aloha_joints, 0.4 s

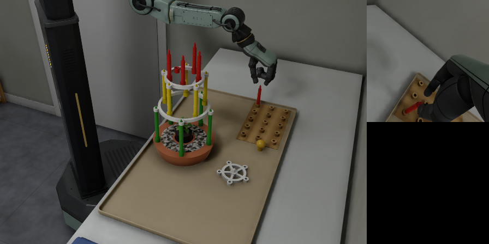R joints 47 19 73 1 -55 -3, 523 -447 130, 0 0 -100, 70 -71 0, 9, tips 20 37 149, 21 76 151, 8 53 89, -14 48 79. Torso joints 825. Base. Camera -276 -1494 907, 33 72 -60, 91 -41 0
[0.827, 0.326, 1.278, 0.026, -0.961, -0.045, 0.08, 0.020, 0.037, 0.149, 0.021, 0.076, 0.151, 0.008, 0.053, 0.089, -0.014, 0.048, 0.079, 0.825, 0.000, 0.000, 0.000]

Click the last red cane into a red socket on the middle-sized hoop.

[0.830, 0.333, 1.207, 0.029, -0.899, -0.049, 0.03, 0.020, 0.040, 0.148, 0.022, 0.072, 0.150, 0.008, 0.053, 0.089, -0.014, 0.048, 0.079, 0.825, 0.000, 0.000, -0.001]
